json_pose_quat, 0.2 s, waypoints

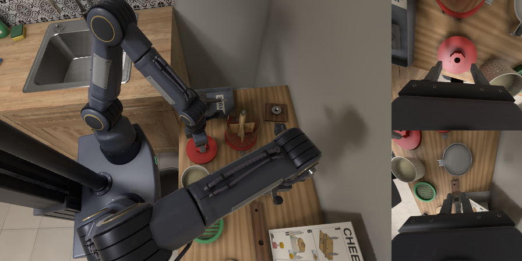R 538 -167 258, 0 0 -100, 99 -17 0, 21. L 373 79 90, 0 0 -100, 6 -100 0, 70. Base. Camera 373 -289 886, -1 46 -89, 97 -20 -11
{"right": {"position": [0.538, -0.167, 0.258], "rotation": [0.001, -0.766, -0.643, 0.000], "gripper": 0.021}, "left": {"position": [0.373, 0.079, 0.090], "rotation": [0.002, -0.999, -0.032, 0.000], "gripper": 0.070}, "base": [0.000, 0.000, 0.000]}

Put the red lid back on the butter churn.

{"right": {"position": [0.538, -0.166, 0.259], "rotation": [0.002, -0.769, -0.639, 0.000], "gripper": 0.000}, "left": {"position": [0.372, 0.078, 0.064]}, "base": [0.000, 0.001, -0.001]}
